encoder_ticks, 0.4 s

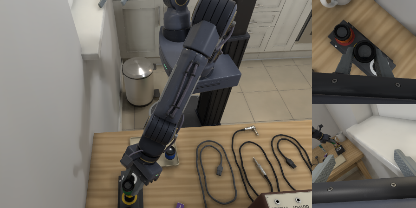R joints -9 -4 -18 137 84 50 61, 382 -92 1112, 53 82 -21, 77 -57 -29, 110. L joints 47 26 -4 89 8 21 145, 438 625 909, 46 24 -86, 46 -89 0, 37. Torso joints 502. Camera 425 906 1612, -15 -63 -77, -97 23 0
1945,1999,1844,3605,3005,2619,2743,110,2588,2341,2003,3066,2144,2289,3700,37,502

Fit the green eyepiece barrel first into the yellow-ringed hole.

1945,2000,1844,3605,3005,2619,2743,110,2581,2371,1991,3047,2149,2271,3710,26,502
